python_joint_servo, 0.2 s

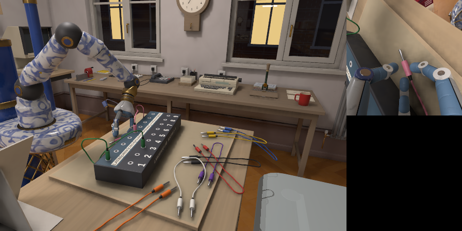R joints -6 44 41 108 -64 81 -24, 457 113 42, 18 -64 -74, -20 71 -67, 25, tips 0 -21 146, 18 10 146, -18 10 147. Torso joints 506. Base. Camera 1095 -556 478, -45 82 -36, 87 49 1
arm.servo_j([-0.113, 0.759, 0.717, 1.885, -1.109, 1.418, -0.422])
arm.gripper.move(0.025)
arm.move_thumb(0.000, -0.021, 0.146)
arm.move_index(0.018, 0.010, 0.146)
arm.move_middle(-0.018, 0.010, 0.147)
torso.move(0.506)
base.move(0.000, 0.000, 0.000)

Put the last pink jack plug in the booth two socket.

arm.servo_j([-0.091, 0.758, 0.703, 1.898, -1.121, 1.397, -0.425])
arm.move_middle(-0.018, 0.011, 0.147)
